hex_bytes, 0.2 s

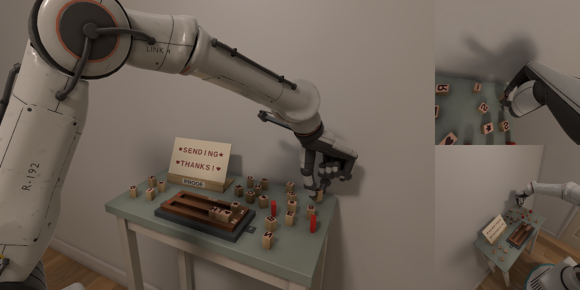R 261 371 675, 1 100 0, 85 -1 53, 5, tips 21 47 176, 22 86 178, 9 62 95, -14 58 84, -31 58 76. Base. Camera 1238, -1 33 94, 100 3 0

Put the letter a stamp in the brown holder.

83275F6AF82081795AFFF8008008008008008008028047D27F48087E37FA80C7E0800800800
